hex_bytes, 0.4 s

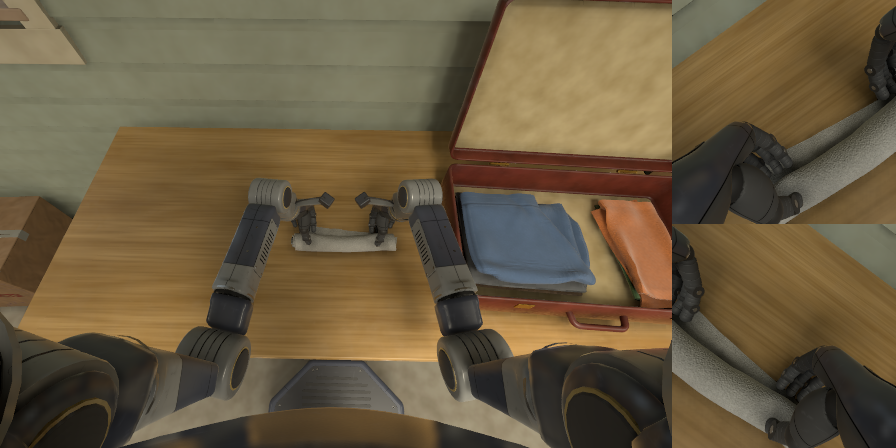R 105 725 382, -15 93 -34, -10 33 94, 34, tips 15 22 125, 21 72 126, 4 72 126, -13 71 122, -27 74 109. L -69 725 386, 14 93 -33, -11 -32 -94, 30, tips 15 -24 125, 21 -69 126, 4 -70 126, -13 -70 122, -28 -72 109. Base. Head 1 60. Camera 1561, 0 87 50, 100 0 0

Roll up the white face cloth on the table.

8007F87E062F7D67C6A518008008008008008008008008008008008008008008008008077DE9B77CA840AFD800800800800800800800800800800800800800800800800800800800800
